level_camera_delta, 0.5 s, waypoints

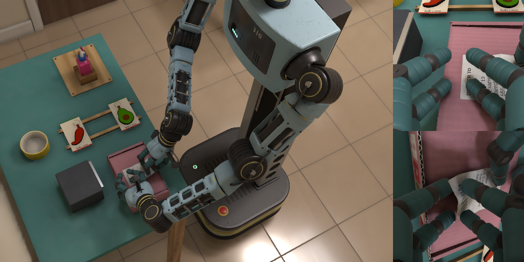R -55 1496 691, -40 88 -25, -75 -47 -46, 6, tips 18 -12 131, 19 10 131, -19 9 130, -19 -11 130. L -121 1491 644, -47 48 74, 86 5 51, 13, tips 18 15 131, 19 -15 131, -19 -15 131, -19 16 131. Base. Camera 1574, 6 87 48, 100 -7 0

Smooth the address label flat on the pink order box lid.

R503500502503503495510t500496500i500506500m500507500r500496500 L501504500499500500501t500500500i500499500m500500500r500499500 B500500500
